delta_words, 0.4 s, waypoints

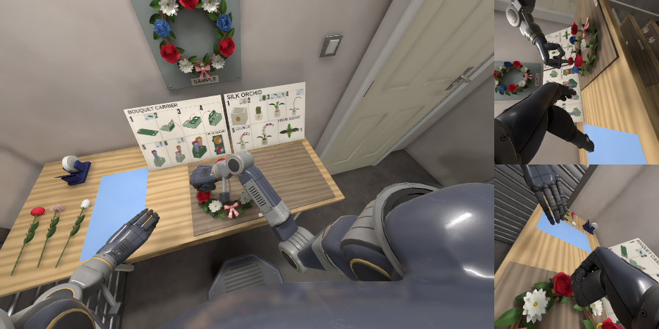R -176 580 286, -21 98 2, -97 -22 8, 0, tips 24 46 84, 17 51 126, 6 44 78, -10 40 71, -22 38 62. L -356 574 135, -40 73 56, -75 9 -66, 96, tips 15 12 123, 21 -106 124, 4 -106 125, -13 -107 122, -28 -104 102. Base. Head -15 55. Camera 709, 0 82 57, 100 0 0

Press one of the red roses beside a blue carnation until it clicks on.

R down 24 near 1 tipnear 2 tipleft 1t497498496i501497499m500499496r500500496l500501498 L right 0 B500500500
